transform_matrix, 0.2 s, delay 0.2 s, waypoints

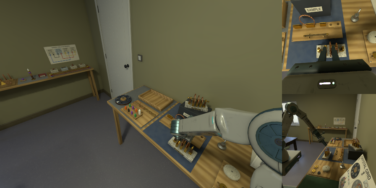R 499 260 157, 61 -8 -79, -14 -99 -1, 16. Base. Camera -6 206 728, 66 53 -53, 62 -78 0
matrix: 0.782 -0.142 0.607 0.499 -0.116 -0.990 -0.082 0.260 0.613 -0.006 -0.790 0.157; gripper: 0.016
base: 0.000 0.000 0.000

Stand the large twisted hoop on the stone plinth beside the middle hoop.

matrix: 0.768 0.140 0.625 0.552 0.107 -0.990 0.090 0.271 0.632 -0.002 -0.775 0.197; gripper: 0.026
base: 0.000 0.000 -0.001
